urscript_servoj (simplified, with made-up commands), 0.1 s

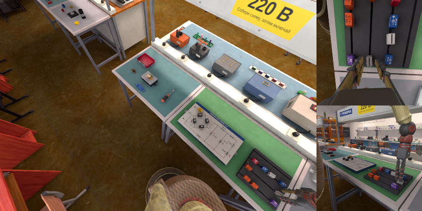R joints 28 44 31 76 0 30 -132, 580 -294 71, -1 0 -100, 97 25 -1, 40. Torso joints 383. Base. Camera 15 239 1055, 26 38 -89, 82 -57 0
servoj([0.4912, 0.7742, 0.5340, 1.3202, -0.0046, 0.5220, -2.3059])
rq_move(177)
set_torso([0.383])
set_base([0.000, 0.000, 0.0000])

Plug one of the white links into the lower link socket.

servoj([0.4911, 0.8033, 0.5417, 1.3038, -0.0065, 0.4942, -2.3128])
rq_move(254)
set_base([0.000, 0.000, 0.0001])
